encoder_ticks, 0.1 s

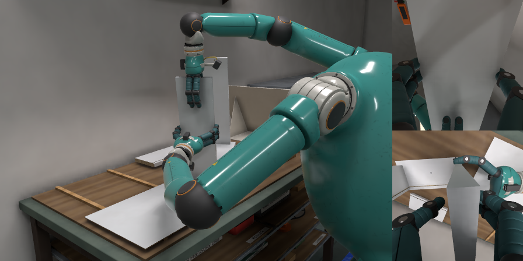R joints 138 12 -92 51 118 -98 -50, 479 116 305, 7 -16 -98, -41 89 -18, 40, tips 0 -29 145, 12 28 146, -12 28 146. L joints 32 60 -31 110 -2 28 -29, 487 109 204, 40 -89 21, 91 41 1, 110, tips 0 67 145, 12 -61 147, -12 -61 147. Torso joints 450. Base. Camera -258 976 480, 64 -73 -24, -76 -65 -3
3616,2186,1005,2631,3389,936,1483,40,0,-29,145,12,28,146,-12,28,146,2417,2725,1697,3296,2028,2361,1722,110,0,67,145,12,-61,147,-12,-61,147,450,0,0,2048

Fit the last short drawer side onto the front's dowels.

3620,2204,1009,2669,3392,941,1503,40,0,-29,145,12,28,146,-12,28,146,2420,2725,1695,3294,2028,2362,1723,96,0,26,146,12,-30,147,-12,-27,147,450,0,0,2048
